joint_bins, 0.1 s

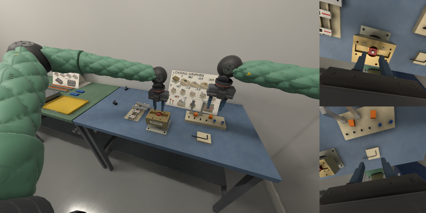R joints 99 48 -89 119 -81 94 -103, 657 -157 213, 0 0 -100, -9 -100 0, 48. L joints 112 44 -111 119 101 -78 66, 663 147 149, 0 0 -100, -8 -100 0, 37. Torso joints 620. Base. Camera 149 20 545, 79 19 -58, 23 -97 0

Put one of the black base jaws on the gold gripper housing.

128 128 128 128 128 128 128 111 128 128 128 128 128 128 128 85 128 128 128 128
